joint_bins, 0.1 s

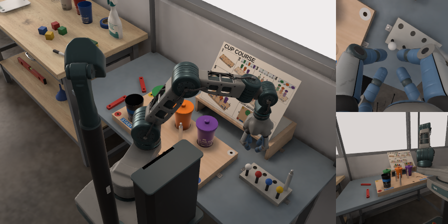R joints 66 68 25 83 0 72 62, -165 -458 169, 1 1 -100, -96 27 0, 31, tips 0 -25 157, 25 0 157, 0 25 157, -26 0 157. Torso joints 593. Base. Camera -644 438 1226, 55 -49 -68, -67 -74 0

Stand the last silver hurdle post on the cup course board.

141 119 139 113 128 132 129 49 128 128 128 128 128 128 128 128 128 128 128 128 128 128 128 128
